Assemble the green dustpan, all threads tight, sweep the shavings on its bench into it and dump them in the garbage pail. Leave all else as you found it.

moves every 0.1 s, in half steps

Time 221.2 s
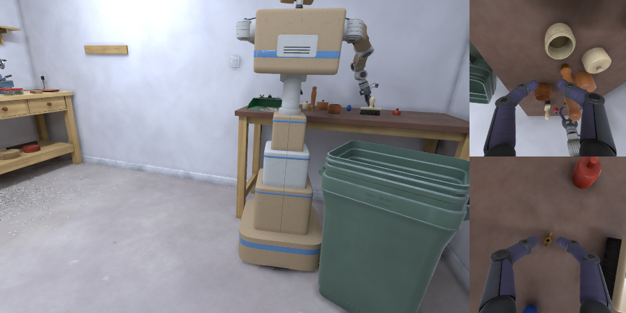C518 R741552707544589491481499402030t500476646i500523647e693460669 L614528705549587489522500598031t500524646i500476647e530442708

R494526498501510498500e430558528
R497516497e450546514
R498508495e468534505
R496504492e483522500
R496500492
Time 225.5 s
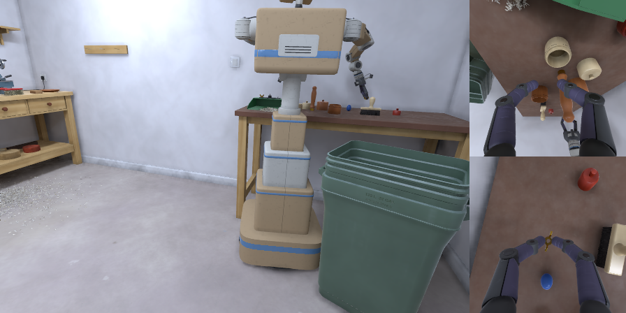C518 R731536720545589494487500401009t500488646i500514646e692448677 L605528708549587494513500599031t500524646i500476647e521442703

B497509565
B497508567
R500496494 B497508566
B498508560
B498507550
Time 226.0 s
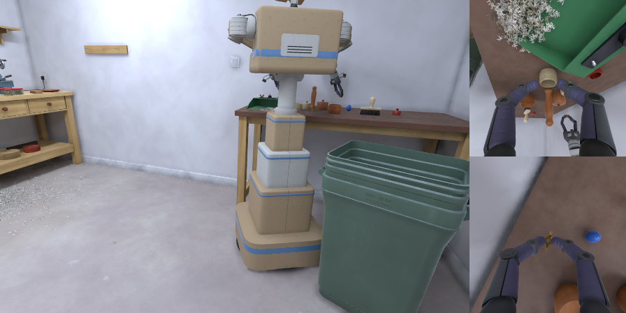C518 R698536752545589505511500401009t500488646i500514646e670448702 L579528710550587506489500599031t500524646i500476647e498442685

B498505536
B499502520
hold
hold
hold
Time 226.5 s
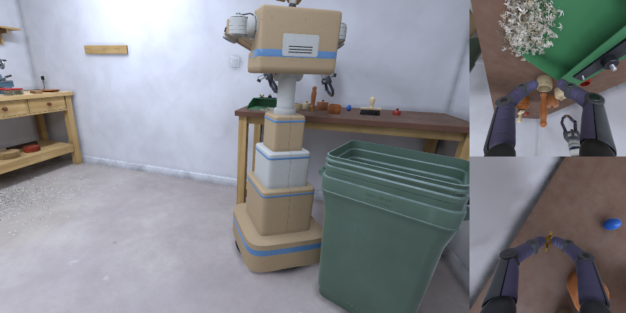C518 R688536760545589508518500402009t500488646i500514646e663448707 L571528710549587509482500598031t500524646i500476647e493442679

hold
hold
hold
hold
hold
